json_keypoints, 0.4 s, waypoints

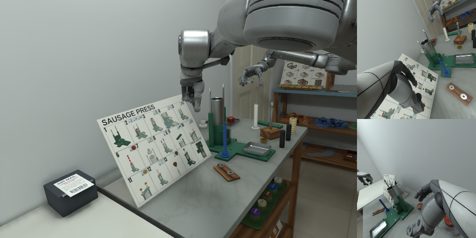R 651 -318 993, -35 72 -60, 89 46 3, 74, tips 11 6 134, 26 96 136, 7 96 136, -11 43 71. L 582 302 1002, 0 0 -100, -71 70 0, 11, tips 17 -31 122, 18 -70 123, 7 -47 80, -11 -43 71. Base. Camera 146 897 1202, 63 -72 -30, -77 -64 -7
{"right": {"points": [693.1, -404.6, 1064.0, 609.1, -339.8, 991.0, 692.0, -296.5, 994.1], "thumb": [11.3, 6.0, 134.0], "index": [25.7, 95.6, 135.8], "middle": [7.2, 96.0, 135.8], "ring": [-10.6, 43.3, 71.3]}, "left": {"points": [582.1, 301.5, 1122.0, 571.4, 312.5, 1002.0, 593.2, 290.9, 1002.0], "thumb": [16.6, -31.4, 121.7], "index": [18.3, -70.0, 123.4], "middle": [6.7, -46.5, 79.9], "ring": [-10.7, -43.2, 71.4]}, "base": [0.0, 0.0, 0.000]}

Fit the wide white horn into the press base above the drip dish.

{"right": {"points": [692.7, -464.4, 866.8, 602.1, -378.4, 835.2, 687.3, -339.5, 835.5], "thumb": [11.6, 5.8, 133.8], "index": [25.7, 95.5, 135.8], "middle": [7.2, 95.8, 135.7], "ring": [-10.5, 43.3, 71.4]}, "left": {"points": [582.1, 301.5, 1122.1, 571.4, 312.4, 1002.1, 593.1, 290.9, 1002.1], "thumb": [16.4, -31.4, 121.7], "index": [18.2, -69.8, 123.3], "middle": [6.7, -46.6, 80.1], "ring": [-10.6, -43.2, 71.5]}, "base": [0.0, -0.1, 0.000]}
